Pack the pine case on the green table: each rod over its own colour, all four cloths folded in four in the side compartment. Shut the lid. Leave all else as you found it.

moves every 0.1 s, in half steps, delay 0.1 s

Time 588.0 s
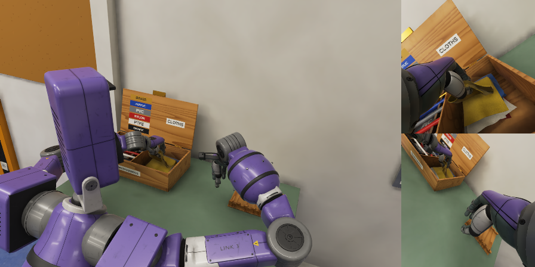C528 R523647446500600500497500600026t515526624i521567625m504568625r488567621e554623358 L465674527516593532458536417000t515460623i521446625m504445624r487449622e374651471

L499516498505500496500
L499514498506500498500e492506496
L499516498506500498500e492506496
L499516498506500498500
L497516497505500496500
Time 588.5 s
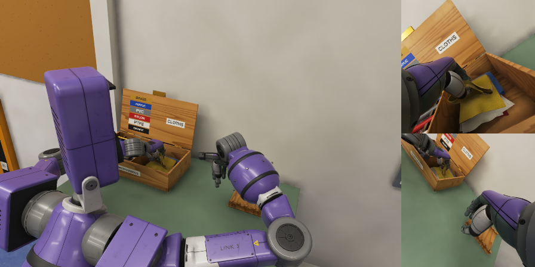C528 R523647446500600500497500600026t515526624i521567625m504568625r488567621e554623358 L465678526518591537459541419000t515460623i521446625m504445624r487449622e372653470

L499512498503500497500
L500510497503500497500
hold
hold
hold
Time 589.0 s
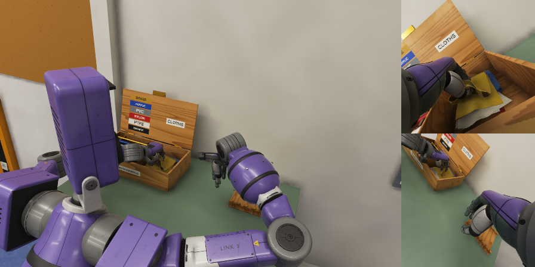C528 R523647446500600500497500600026t515526624i521567625m504568625r488567621e554623358 L465681526520590540460545420000t515460623i521446625m504445624r487449622e371656469

hold
L500500500498500501500t501496499i500504499r500499500
Lt501502501i500497500m500496501r500493500
L499500498t501510501i500490500m500491501r500486501
Lt500512501i500488500m500490500r501489500
Lt500511501m500493500r501492499
Lr500496499
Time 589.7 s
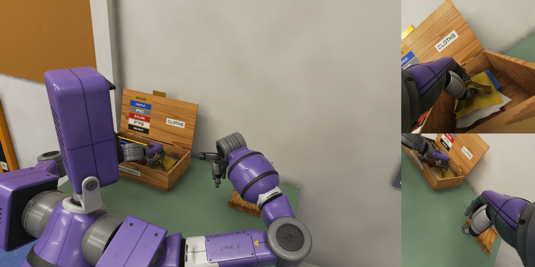C528 R523647446500600500497500600026t515526624i521567625m504568625r488567621e554623358 L464681526520590539460544420015t515467624i521438625m504437625r487437622e371656469

hold
hold
Lr500499500
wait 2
Lt500499500
hold
L499500496498500501500
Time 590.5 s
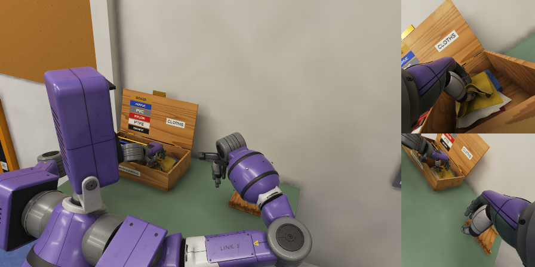C528 R523647446500600500497500600026t515526624i521567625m504568625r488567621e554623358 L464681526520590539460544420024t515473624i521434625m504434625r487433621e371656469

L497500490497500503500
L494498487495500504500
L493496485495500504500
L495496484494500502500
L493494485494500502500
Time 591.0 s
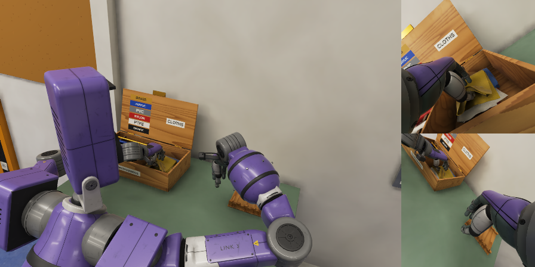C528 R523647446500600500497500600026t515526624i521567625m504568625r488567621e554623358 L463681522518592536458540418024t515472624i521434625m504434625r487433621e370655469

L492492483494500505500
L493488482494500505500
L495484484493500503500
L493482485494500502500
L493480485494500502500
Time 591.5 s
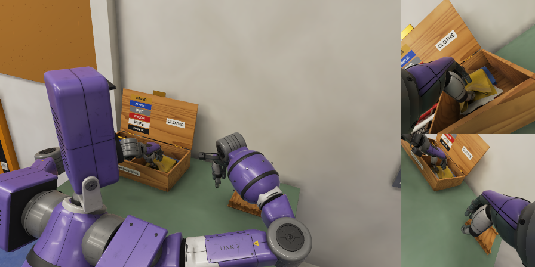C528 R523647446500600500497500600026t515526624i521567625m504568625r488567621e554623358 L461678518515594530457534416024t515472624i521434625m504434625r487433621e369653469

L493474485494500502500e498476504
L493462482494500502500
L492454481495500504500
L493452482495500504500
L493452482494500502500
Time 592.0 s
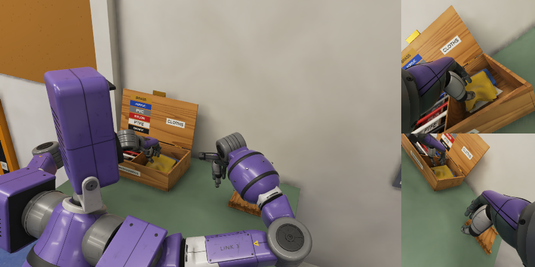C528 R523647446500600500497500600026t515526624i521567625m504568625r488567621e554623358 L459668513512596526457529415024t515472624i521434625m504434625r487433621e368647470

L493454482494500502500
L492458483495500504500
L494466487497500503500
L497480493
L500492497498500501500
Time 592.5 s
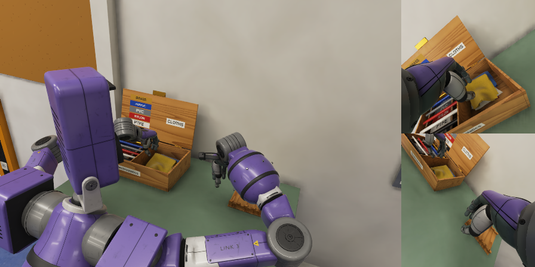C528 R523647446500600500497500600026t515526624i521567625m504568625r488567621e554623358 L457658509511597523456525414024t515472624i521434625m504434625r487433621e369641471

L500498500
hold
hold
L504510505496500501500t500495500i500504500m500504500r500505500
L506520511490500503500
L509532518485500507500i500504500m500505500r500505500
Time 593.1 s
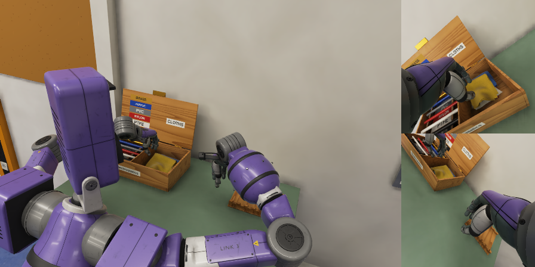C528 R523647446500600500497500600026t515526624i521567625m504568625r488567621e554623358 L457658509510597521456523413022t515472624i521434625m504435625r487434621e370641471

L512540521482500509500t500496500i500505500m500505500r500505500e525500506
L513544523478500510500t500499500i500502500m500501500
L513544523479500509500t500495499i500502500m500501500r500502500
L511546520482500509500t500499500i500502500m500501500
L510546515485500507500t500496499
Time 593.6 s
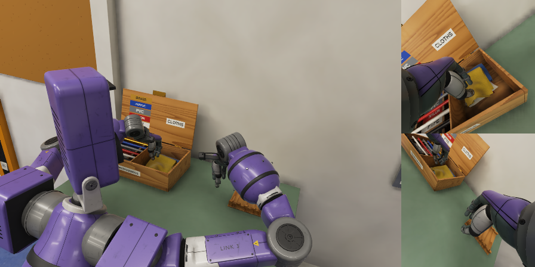C528 R523647446500600500497500600026t515526624i521567625m504568625r488567621e554623358 L460668513502600503455504411011t515466624i521440625m504440625r487441622e377642473

L506536508491500505500t501491497i499506498m500503499
L503528503t500499500i500501500m500501500
L500514500t499503501i500499500
hold
hold
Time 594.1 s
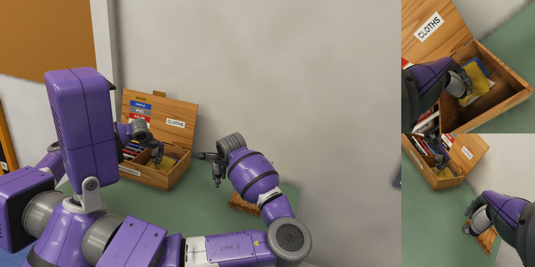C528 R523647446500600500497500600026t515526624i521567625m504568625r488567621e554623358 L461677515498600495455495411004t516462623i521443625m504442625r487441622e381645473

hold
L500504500
L502510499
L502512499
L502510499
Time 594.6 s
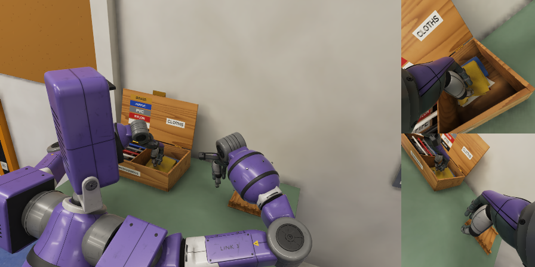C528 R523647446500600500497500600026t515526624i521567625m504568625r488567621e554623358 L462678515498600496455495411008t515465624i521442625m504442625r487441622e381646473

L502510499
L502512499
L503512500
L503510500
L502510499
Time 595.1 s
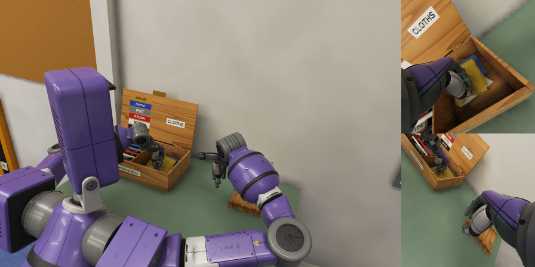C528 R523647446500600500497500600026t515526624i521567625m504568625r488567621e554623358 L462681515498600496455495411008t515465624i521442625m504442625r487441622e381647473

L503512497
L502512499
L502510499
L502510499
L502512499
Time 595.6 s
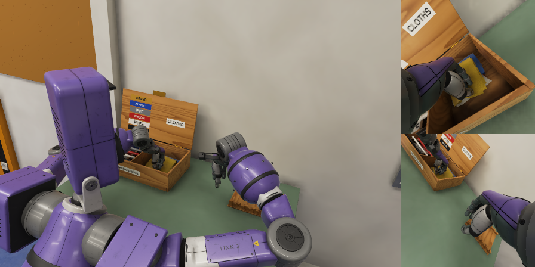C528 R523647446500600500497500600026t515526624i521567625m504568625r488567621e554623358 L463684515498600496455495411008t515465624i521442625m504442625r487441622e381649472

L502512499
L502512499
L502510499
L503510500e501494502
Le500498500
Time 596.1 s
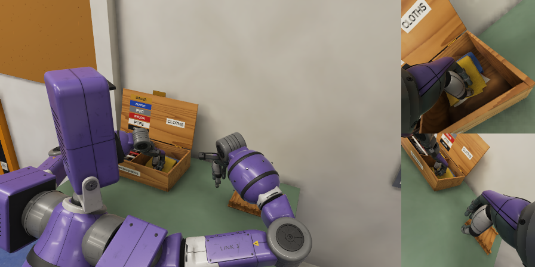C528 R523647446500600500497500600026t515526624i521567625m504568625r488567621e554623358 L463687514498600496455495411008t515465624i521442625m504442625r487441622e381650472

hold
hold
hold
hold
L500494500
L500486500
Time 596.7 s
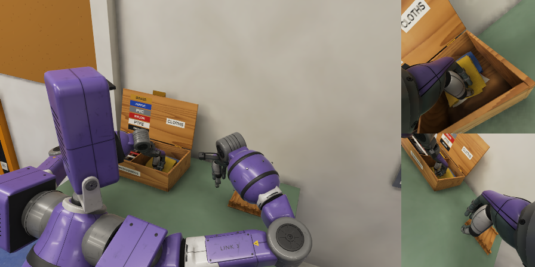C528 R523647446500600500497500600026t515526624i521567625m504568625r488567621e554623358 L463688514498600496455495411008t515465624i521442625m504442625r487441622e381650472

L500478500
L502472499
L500470500502500499500
L497466500t500503500i500497500m500496500r500497500
L496458501505500496500t500509500i500491500m500491500r500491500
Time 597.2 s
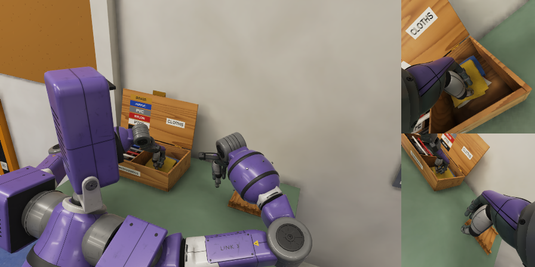C528 R523647446500600500497500600026t515526624i521567625m504568625r488567621e554623358 L463681514498600496455496411008t515465624i521442625m504442625r487441622e382647473

L494450505507498497500t500511500i500490500m500489500r500491500
L491442508511498494500t500508500r500492500e486472501
L489438509512498493500
L488436510513498494500
L488434510513500494500
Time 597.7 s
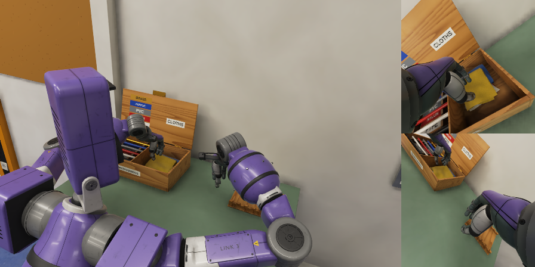C528 R523647446500600500497500600026t515526624i521567625m504568625r488567621e554623358 L461666516503600505456506410029t515475624i521431625m504431625r487430622e379642473

L489438512513500494500
L488438514513498494500
L489438522515498493500
L488436530515498493500
L489436537515498493500e493474498
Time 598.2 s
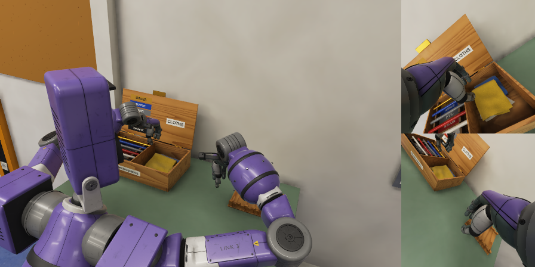C528 R523647446500600500497500600026t515526624i521567625m504568625r488567621e554623358 L458649521509598518458520412030t515476624i521431625m504430625r487430622e376636473

L489438540515498493500
L489440540517500492500
L488438543517500492500
L488440543517498492500
L490438542517498492500
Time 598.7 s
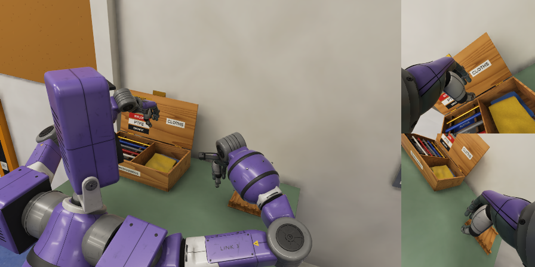C528 R523647446500600500497500600026t515526624i521567625m504568625r488567621e554623358 L455632533515593532461536415030t515476624i521431625m504430625r487430622e375631472

L490440542515498493500
L488440543516498495500
L488438543518498493500e505478496
L490442539517498492500
L491452530512498493500
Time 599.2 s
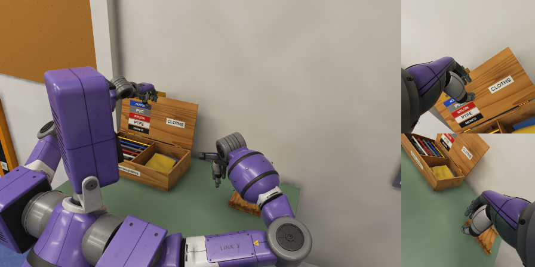C528 R523647447500600500497500600026t515526624i521567625m504568625r488567621e554623358 L452615545520587546465550421030t515476624i521431625m504430625r487430622e377626472

L493466523509500495500
L497482513506500498500
hold
hold
L500500500
L500500503
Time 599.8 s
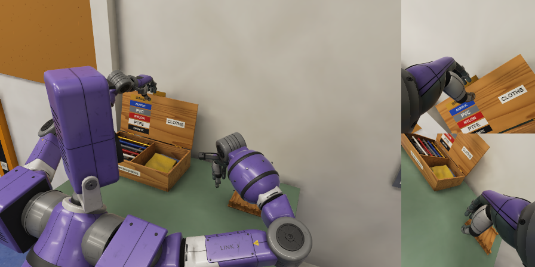C528 R523647446500600500497500600026t515526624i521567625m504568625r488567621e554623358 L451609549522583551467555424030t515476624i521431625m504430625r487430622e379623472

L503502510502500499500
L506502521504500499500
L510504535504500499500
L511506545506500498500
L512506550506500498500
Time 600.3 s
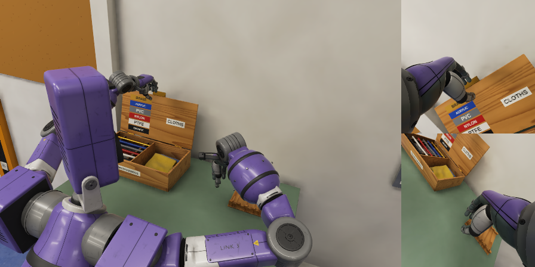C528 R523647446500600500497500600026t515526624i521567625m504568625r488567621e554623358 L453609553523582552467557425030t515476624i521431625m504430625r487430622e382623472

L512506550506500498500
L514504546506500498500
L514506543506500498500
L513506536
L511508530
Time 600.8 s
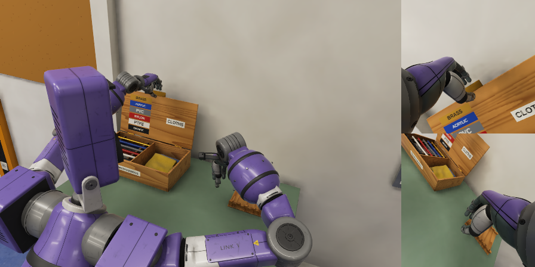C528 R523647446500600500497500600026t515526624i521567625m504568625r488567621e554623358 L456611566525579556468561428030t515476624i521431625m504430625r487430622e392622472

L509510524
L508514519
L505518509
L500522500
L497524497
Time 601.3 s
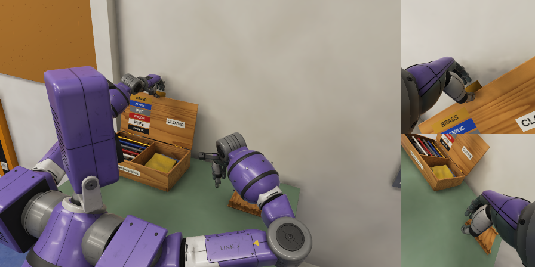C528 R523647446500600500497500600026t515526624i521567625m504568625r488567621e554623358 L459614572525579556468562428030t515476624i521431625m504430625r487430622e399622472

L497522497
L499518496
L497512497
hold
L500504500
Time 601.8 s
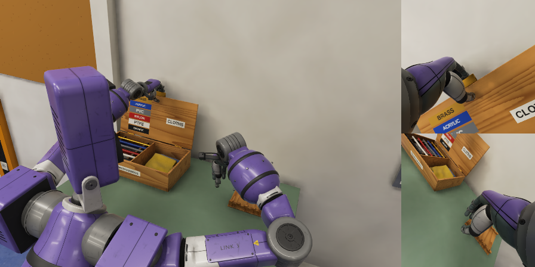C528 R523647446500600500497500600026t515526624i521567625m504568625r488567621e554623358 L458619571525579557468562428030t515476624i521431625m504430625r487430622e395626473

hold
hold
L499498496t500499500i500499500r500502500
L495498491e484498503
L494498489t501495499i500502500m500501500r500505500e480500501
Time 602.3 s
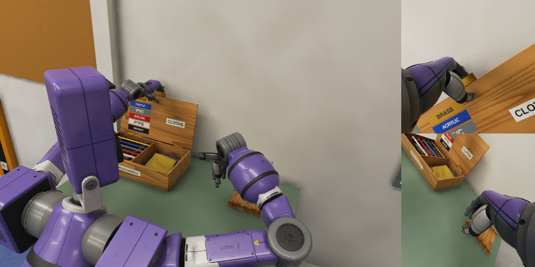C528 R523647446500600500497500600026t515526624i521567625m504568625r488567621e554623358 L458619571525579556468562428030t515475624i521430625m504430625r487430622e395627473

L494496487t501494499i500504500m500502500e480502501
L493494485t501493498i500505499
L492496483t500497500i500502500
L492496481t500498499i500502499
L491496479t500501500i499500500
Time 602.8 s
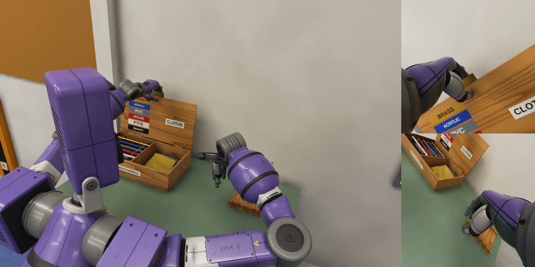C528 R523647446500600500497500600026t515526624i521567625m504568625r488567621e554623358 L456618567525579557468562428021t516468623i521433625m504432625r487435622e389627473

L491494479t500499500i500501500
L491494479t500501500
L490494475t500497500i500503500m500502500r500499500
L489496473502500499500t500499500i500502500
L486496470503500497500t500497500i500502500
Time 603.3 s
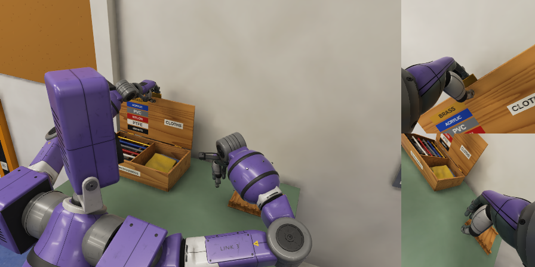C528 R523647446500600500497500600026t515526624i521567625m504568625r488567621e554623358 L454617561525579557468562428020t516468623i521434625m504433625r487435622e383629473

L485500468t500499500m500502499r500501500
L485502466502500499500t500497500i500502500
L484502464503500497500t500499500
L484502461504500499500t500497499i500502499m500502500r500501500
L483504460504500499500t499505501i500499500m500498501r500501500e458506490
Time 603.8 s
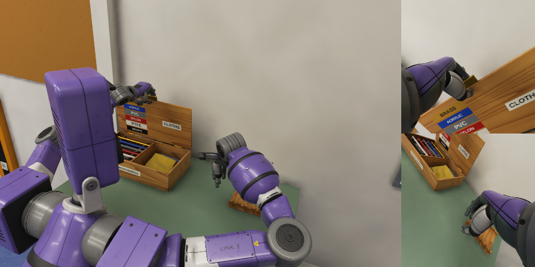C528 R523647446500600500497500600026t515526624i521567625m504568625r488567621e554623358 L450617552526576559470565430013t516465623i521437625m504436624r487435622e373632472

L483506460503500497500t499501501i500501500m500499501
L481510461503500497500t499505502i500499501m500501501
L483514460504502499500t500500501i500499500m500501500r500503500
L483514460506502498500t500503501i500499501m500502500r500501500
L481516461507500497500
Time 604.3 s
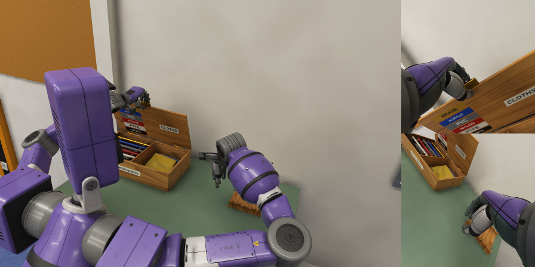C528 R523647446500600500497500600026t515526624i521567625m504568625r488567621e554623358 L445619542528573563471568433017t515468624i521437625m504436625r487436622e363635469

L483518463507500497500r500499500
L483520463506500498500i500501500r500499500
L483520463506500498500
L484524461507500497500t500499499
L485526466507500497500e469510481
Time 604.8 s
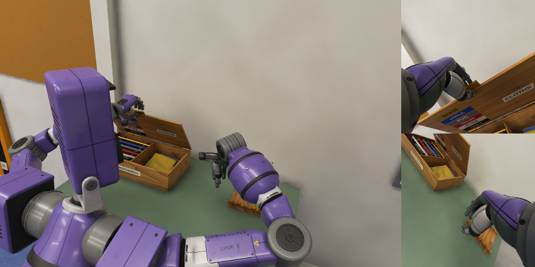C528 R523647446500600500497500600026t515526624i521567625m504568625r488567621e554623358 L440623531530568567473574438019t515471625i521437626m504437625r487436622e353640465

L485528466506500498500
L486530467506500498500t500498500
L486532467507500497500
L485532468507500497500t500497500
L487532472506500498500t500497499
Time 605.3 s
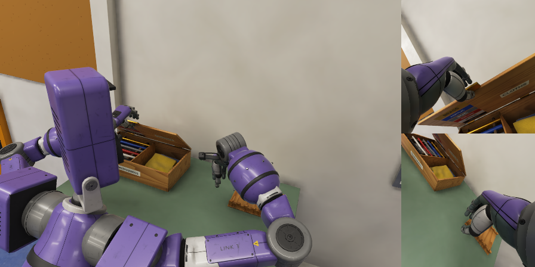C528 R523647446500600500497500600026t515526624i521567625m504568625r488567621e554623358 L436631522532562572475579443020t515472625i521437626m504437625r487436622e344644459

L489534473506500498500t500496499
L490534475506500498500
L490534478507500497500
L491534479506500498500
L492534481506500498500
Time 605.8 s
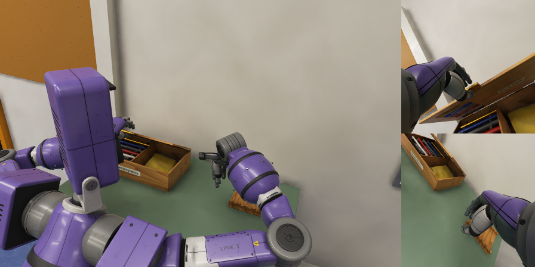C528 R523647446500600500497500600026t515526624i521567625m504568625r488567621e554623358 L433640515533556576478583449018t515470624i521437626m504437625r487436622e338648453

L493532485505500496500
L494532487503500497500
L494526489504500499500
L495524491504500499500t501497500
L498518494e497496497
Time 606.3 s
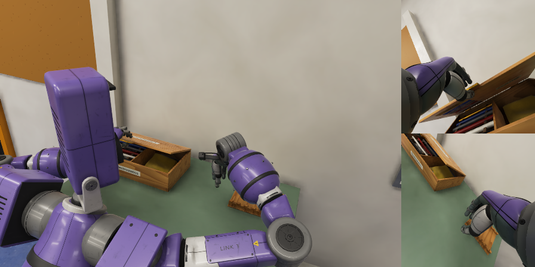C528 R523647446500600500497500600026t515526624i521567625m504568625r488567621e554623358 L431648511534552578479586453018t515470624i521437626m504437625r487436622e335651450

L499510496e496496498
hold
L500502500t500498499
hold
hold
L500506497502500499500
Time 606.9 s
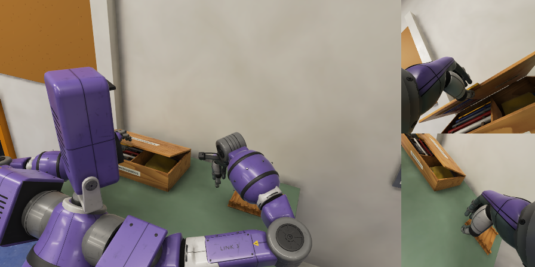C528 R523647446500600500497500600026t515526624i521567625m504568625r488567621e554623358 L431651510535551579480586453018t515470624i521437626m504437625r487436622e334651449

L499512496504500499500
L498518494504500499500
L495522494504500499500
L497526493503500497500
L498528494503500497500t500497499
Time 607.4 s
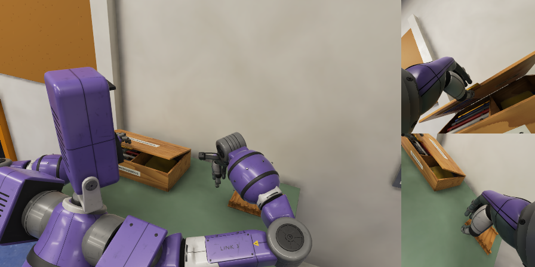C528 R523647446500600500497500600026t515526624i521567625m504568625r488567621e554623358 L430654508535548580480588456018t515470624i521437626m504437625r487436622e333653448

L498528494504500499500
L498526494504500499500
L499524496503500497500
L499524498503500497500
L499522498
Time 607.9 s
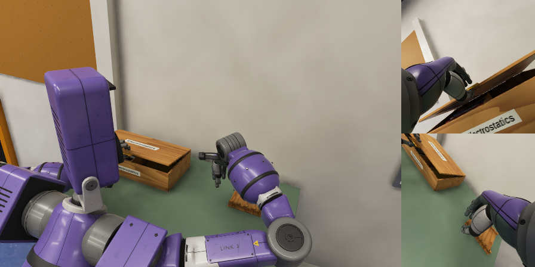C528 R523647446500600500497500600026t515526624i521567625m504568625r488567621e554623358 L430661507536545582482590459017t515469624i521437626m504437625r487436622e333656446

L497520497503500500500
L500518497504500499500t501498500
L500516500
L499514498
L499510498502500499500
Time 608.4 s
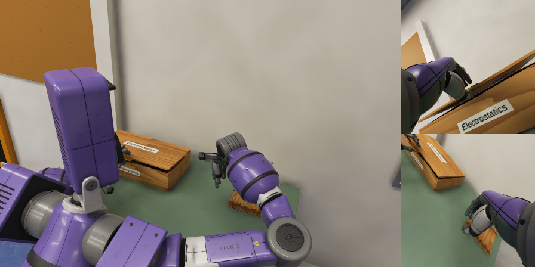C528 R523647446500600500497500600026t515526624i521567625m504568625r488567621e554623358 L430667507537542583483591462018t515470624i521437626m504437625r487436622e334659446

L500508500
L500510500t500498500
L500508500
L500508500502500499500
L500508500
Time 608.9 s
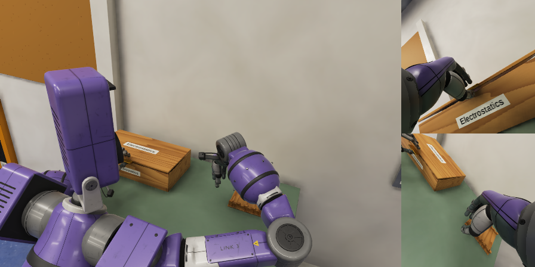C528 R523647446500600500497500600026t515526624i521567625m504568625r488567621e554623358 L430669506537541583484591462018t516470625i521437626m504437625r487436622e334660445

L500508500t499497499
L500506500
L500506500
L500506500
Le501494504
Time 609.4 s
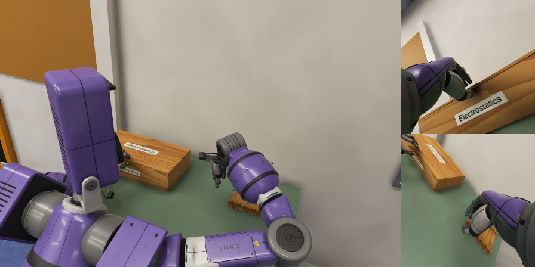C528 R523647446500600500497500600026t515526624i521567625m504568625r488567621e554623358 L430671506537540584484592463017t515469624i521437626m504437625r487436622e334662445

L500502500t500501500
hold
Lt500502501
hold
Rt500497500i500503500m500503500r500504500
Rt500491500i500509500m500509500r500509500 L499500496498500501500
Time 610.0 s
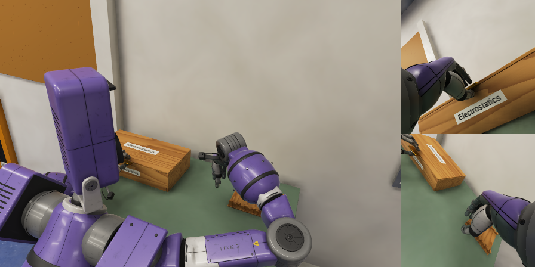C528 R523647446500600500497500600027t515526624i521567625m504568625r488568621e554623358 L430672506537540584484592463018t514470625i521437626m504437625r487436622e334661446

Rt500486500i500514500m500514500r500512500 L495500491495500504500
Rt500483500i500517500m500516500r500513501 L490498485491500505500
Rt500482500i500518500m500517500r500516501 L488496482488500504500
Rt500486500i500513500m500513500r500515500 L488496479488500504500
L489496480488500507500t501501500i500498500m500498500r500498500
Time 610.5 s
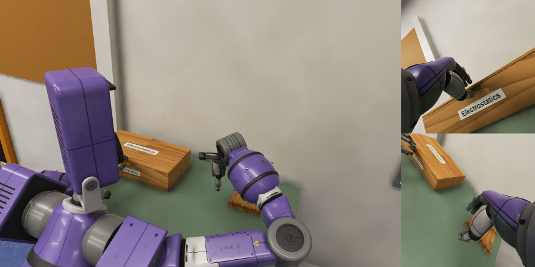C528 R523647446500600500497500600070t515505624i521590626m504589626r488587623e554623358 L428672503536547581481588457018t514470625i521437626m504437625r487436622e332658444

R499500498 L486490486486502508500t501507500i500493500m500493500r500493500
R499498496 L485484491482502509500t500513500i500487500m500487500r500487500
R498496494 L485480497479502509500t500517500i500484500m500484500r500486500
R497498493 L487476503479502509500t500518500i500483500m500482500r500483500
R497498493 L488474507479504509500t500518500i500483500m500483500r500482500
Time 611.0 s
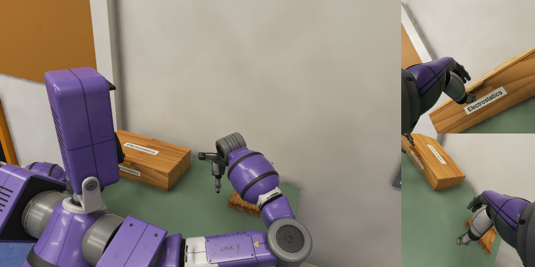C528 R523647446500600500497500600080t515499624i521594625m504594625r488594622e554623358 L424669500532562572474579444047t515484625i521422626m504422625r487422622e327650441

R497496493 L486474508479504509500t500514500i500486500m500486500r500485500
R497496493 L485472504479502509500t500509499
R497498493 L484472500479502509500
R498498491 L482470499480502511500
R498498491 L478468502480502511500
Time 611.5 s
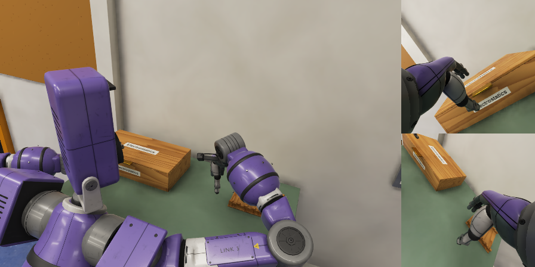C528 R522646443500600500497500600080t515499624i521594625m504594625r488594622e555623357 L420662500528577557466564431080t515501624i521406626m504406625r487405622e324641438

R497498493 L476466502479502509500
R497498493 L473464499479502509500
R495498491 L469462499479502512500
R495498491 L470462498479502512500
R497498493 L473464499479502509500
